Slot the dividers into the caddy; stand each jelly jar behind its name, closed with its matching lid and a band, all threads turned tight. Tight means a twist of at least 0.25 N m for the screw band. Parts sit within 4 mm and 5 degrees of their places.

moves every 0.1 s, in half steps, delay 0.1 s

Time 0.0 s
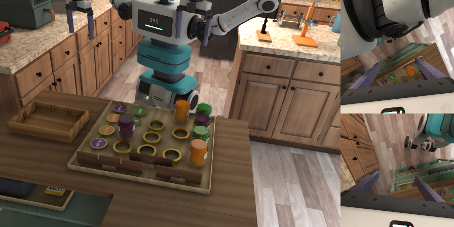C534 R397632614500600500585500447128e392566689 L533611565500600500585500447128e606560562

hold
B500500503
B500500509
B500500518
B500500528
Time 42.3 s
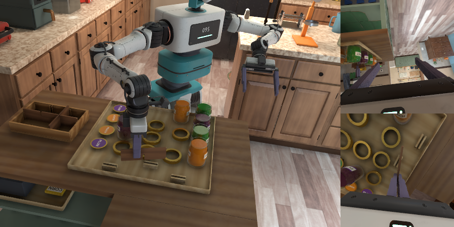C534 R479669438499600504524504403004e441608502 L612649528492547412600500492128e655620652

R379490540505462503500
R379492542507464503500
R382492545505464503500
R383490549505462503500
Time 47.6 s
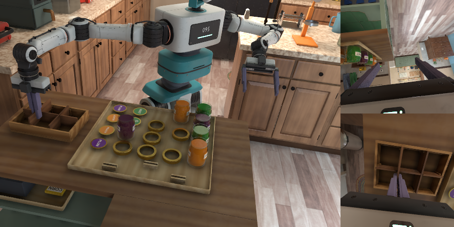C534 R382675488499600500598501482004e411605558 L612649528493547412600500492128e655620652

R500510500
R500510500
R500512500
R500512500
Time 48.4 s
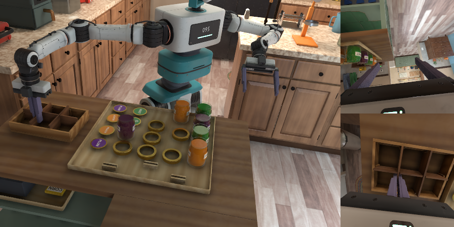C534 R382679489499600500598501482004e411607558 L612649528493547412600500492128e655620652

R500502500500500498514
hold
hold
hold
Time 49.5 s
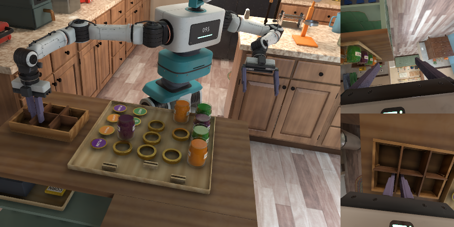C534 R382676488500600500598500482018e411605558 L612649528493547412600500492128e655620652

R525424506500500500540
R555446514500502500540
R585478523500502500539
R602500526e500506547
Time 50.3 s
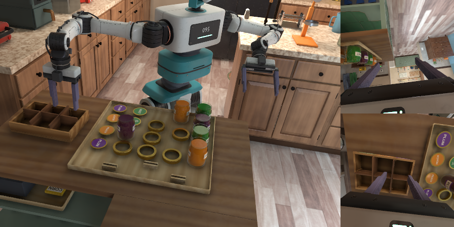C534 R416665497498600499598501481076e412602573 L612649528493547412600500492128e655620652

R615516530e501504504
R615516528e499502494
R611514529e499500484
R596516524e498502478
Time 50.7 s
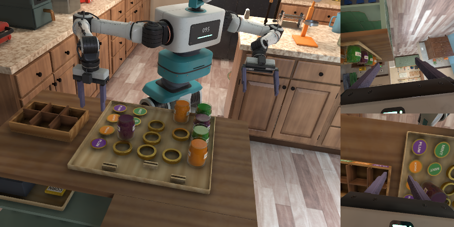C534 R441668503498600499598501481076e412602572 L612649528493547412600500492128e655620652

R577522519e499506472
R546528510e497506484
R517530503e499506494
R504518501
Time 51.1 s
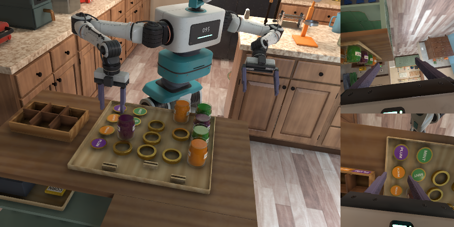C534 R454673506499600500598501481076e411603568 L612649528493547412600500492128e655620652

R502506500
hold
hold
R500514502
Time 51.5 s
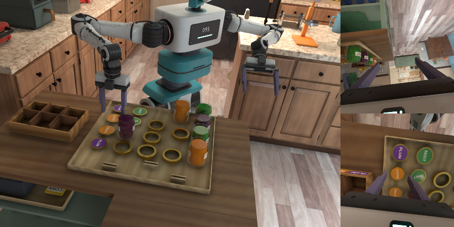C534 R455675506500600500598500481076e411604568 L612649528493547412600500492128e655620652

R501528504
R501530504
R502526502500500500482
R500516502
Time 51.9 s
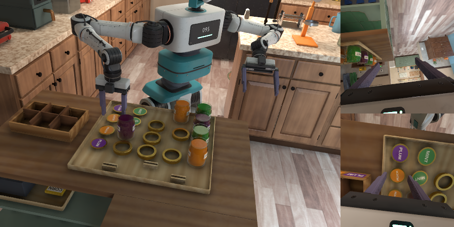C534 R455680507500600500598500481076e411604567 L612649528493547412600500492128e655620652

R500506500
hold
hold
hold
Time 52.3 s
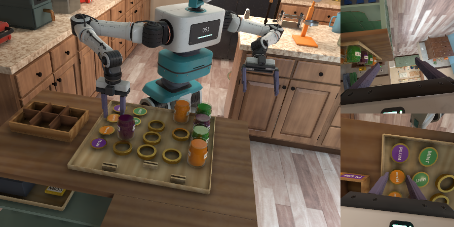C534 R455682507500600500598500481062e411604567 L612649528493547412600500492128e655620652

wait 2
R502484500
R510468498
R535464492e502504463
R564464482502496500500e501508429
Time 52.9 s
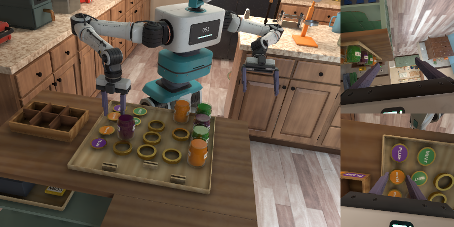C534 R457677506500600500598500481062e411604564 L612649528493547412600500492128e655620652

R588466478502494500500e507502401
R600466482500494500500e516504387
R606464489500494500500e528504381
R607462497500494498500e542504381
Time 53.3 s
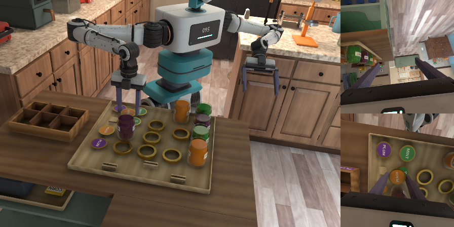C534 R477669502499600500599501485063e415604539 L612649528493547412600500492128e655620652

R607464507500494498500e554506383
R607464517500494498500e567506384
R598466525502494498500
R586470527502494498500
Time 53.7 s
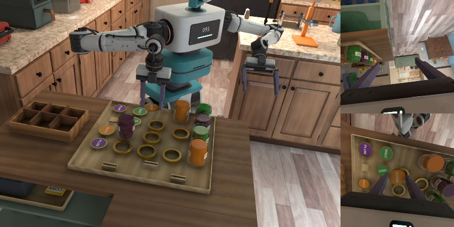C534 R500661504499600499599500490062e430605514 L612649528493547412600500492128e655620652

R563480523
R537488516500498500500
R516494507
R504498501
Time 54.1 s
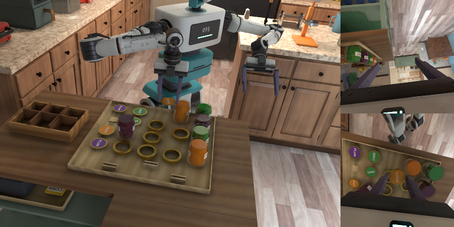C534 R512657509499600500600501492062e439605504 L612649528493547412600500492128e655620652

hold
hold
R513500506
R527500513
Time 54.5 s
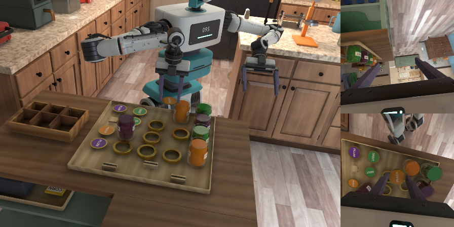C534 R514656509500600500600500492062e441605503 L612649528493547412600500492128e655620652

R547502522500498500500
R560504528
R553508523502498500500
R535512516502498498500
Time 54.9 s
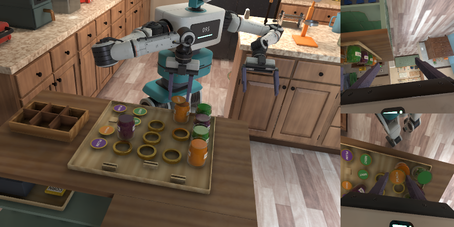C534 R525657514499600500600501493062e454605494 L612649528493547412600500492128e655620652

R518514509
R505514503500500500510
R500510500
hold
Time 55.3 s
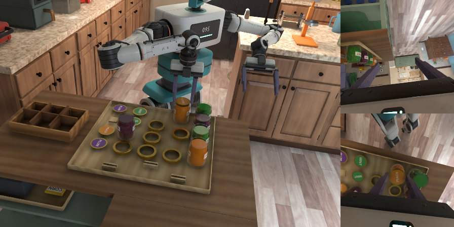C534 R527660515499600500600501493062e457606493 L612649528493547412600500492128e655620652

hold
hold
hold
hold
R500490500500500500504
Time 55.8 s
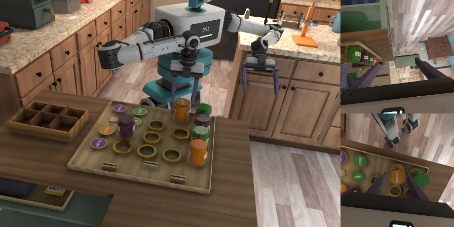C534 R527660515500600500600500494072e457606493 L612649528493547412600500492128e655620652

R500480500
R500476500
R500480500
R500490502
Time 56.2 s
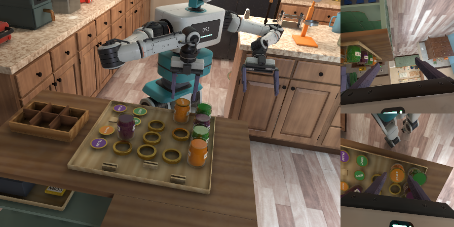C534 R527656515500600500600500494076e457604493 L612649528493547412600500492128e655620652

R500496500
hold
hold
B499500499
B491500489
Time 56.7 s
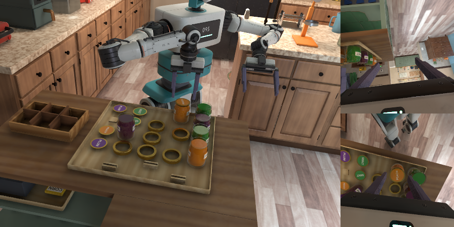C534 R527655515500600500600500494076e457604493 L612649528493547412600500492128e655620652

B478501472
R494500503 B465501455
L494496503 B457502446
L496498501 B457502446
